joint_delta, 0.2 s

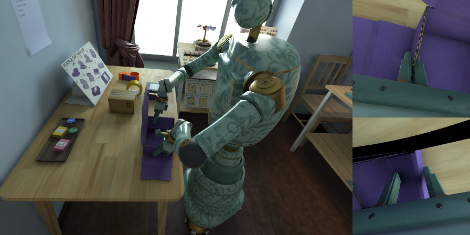R joints 44 31 -63 109 71 -102 98, 433 -98 802, 21 15 -97, -3 -99 -16, 44. L joints 69 31 -114 113 40 -87 132, 421 115 760, 56 -2 -83, -3 -100 1, 3. Torso joints 325. Base. Camera 429 785 1516, -10 -78 -61, -99 5 11

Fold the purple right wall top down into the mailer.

R516459460458489427544489 L497500498495492509500497 B500500500
